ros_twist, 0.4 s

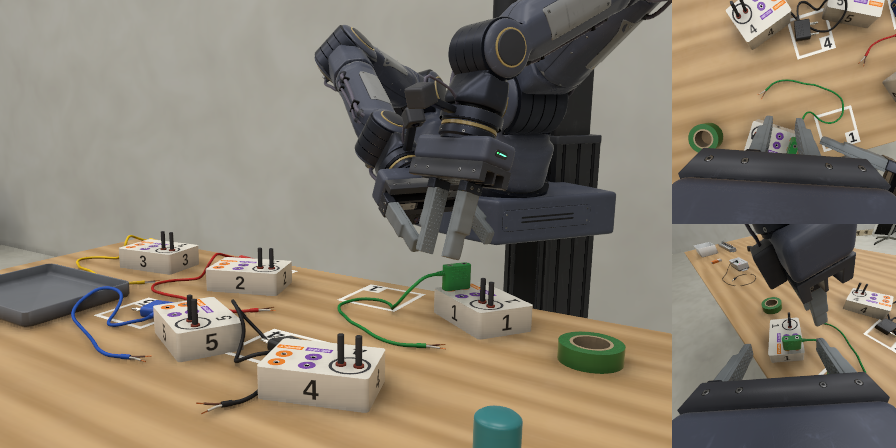R 368 480 86, -1 88 -47, 100 0 0, 92. L 422 550 94, 31 11 -95, 24 -97 -3, 32. Camera 785 1186 263, -35 -92 -20, -94 35 0

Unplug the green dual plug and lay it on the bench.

right_twist: {linear: {x: 0.000, y: 0.000, z: 0.000}, angular: {x: 0.00, y: 0.00, z: 0.00}}
right_gripper: {position: 0.092}
left_twist: {linear: {x: -0.114, y: -0.063, z: 0.006}, angular: {x: -0.07, y: 0.13, z: -0.49}}
left_gripper: {position: 0.032}
